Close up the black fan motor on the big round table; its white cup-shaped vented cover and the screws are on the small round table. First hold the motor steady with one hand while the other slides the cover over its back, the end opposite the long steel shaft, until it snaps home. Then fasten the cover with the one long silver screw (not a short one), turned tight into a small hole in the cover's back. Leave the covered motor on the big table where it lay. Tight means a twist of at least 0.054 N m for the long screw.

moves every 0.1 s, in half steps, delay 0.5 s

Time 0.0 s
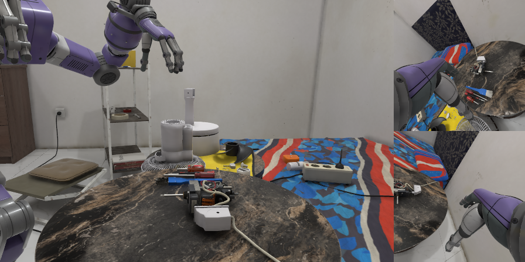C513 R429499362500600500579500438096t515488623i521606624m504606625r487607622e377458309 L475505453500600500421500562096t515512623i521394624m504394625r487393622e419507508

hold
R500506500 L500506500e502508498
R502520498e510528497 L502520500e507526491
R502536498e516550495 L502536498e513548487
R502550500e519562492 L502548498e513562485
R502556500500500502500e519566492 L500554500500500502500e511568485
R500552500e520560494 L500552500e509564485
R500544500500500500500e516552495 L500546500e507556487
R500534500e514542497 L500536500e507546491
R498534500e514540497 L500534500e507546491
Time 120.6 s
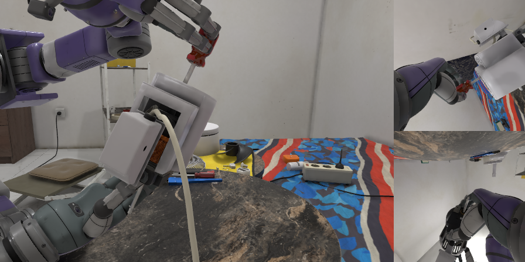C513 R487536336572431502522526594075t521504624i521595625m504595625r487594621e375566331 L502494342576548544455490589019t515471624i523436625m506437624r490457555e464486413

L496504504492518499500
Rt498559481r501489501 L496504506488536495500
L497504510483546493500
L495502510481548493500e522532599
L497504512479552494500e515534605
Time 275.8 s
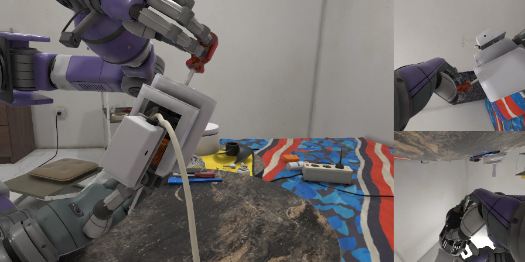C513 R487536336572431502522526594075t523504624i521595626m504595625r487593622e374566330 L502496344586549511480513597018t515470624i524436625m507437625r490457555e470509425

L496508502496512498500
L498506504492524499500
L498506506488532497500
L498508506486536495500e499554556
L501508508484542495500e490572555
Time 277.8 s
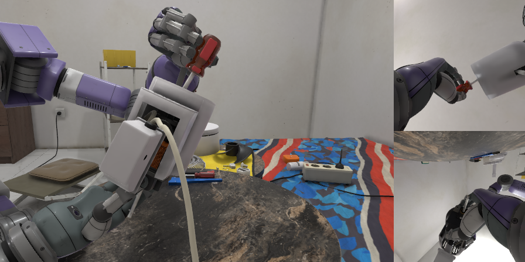C513 R487537336572431502522526594075t524504624i521595626m505594625r488593622e374566330 L503498345551519416571546554018t515470624i523437625m506437624r490457555e464534453

Rt495559482 L502490502
L502490502502496500500
L498488498512484499500
L491490493524470498500
L489490489532464501500
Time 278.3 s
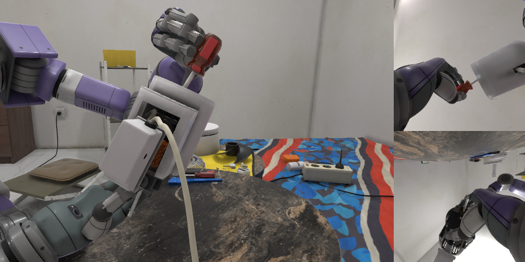C513 R487536336572431502522526594075t524504624i521595626m504594625r488593622e374566330 L504498345548518414573546551018t515470624i524437625m506437624r490457555e464535450

L491490485538460503500e518422495
L498490478547456508500t502475490m499509496
L508492471560450517500
L516494471564444527500
L518498478557446536500
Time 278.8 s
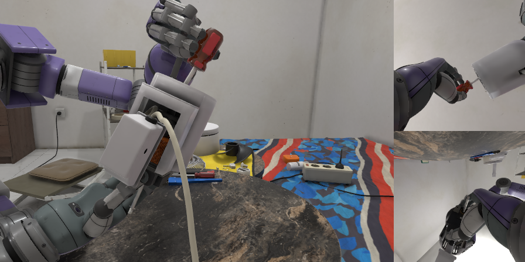C513 R487536336572430502522526594075t522504624i521595626m504595625r487593622e374566330 L504496344561528426564538567018t516470624i524436625m506438624r490457555e466527454

L521504484547450540500
L519508490537458537500
Rt498559481 L512508495524472528500
L504504500511486515500
hold
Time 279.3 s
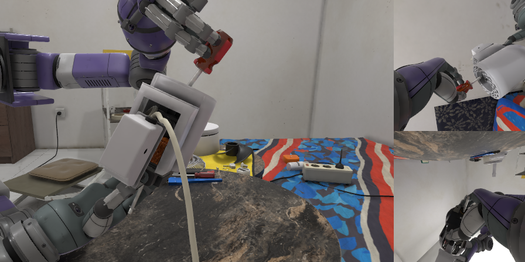C513 R487536336572430502522526594075t522504624i521595626m504595625r487593622e374566330 L506496339574564480523503597018t516470624i524436625m506437624r490457555e471506437

hold
L498498498500500498500
hold
hold
L492496505497494486500
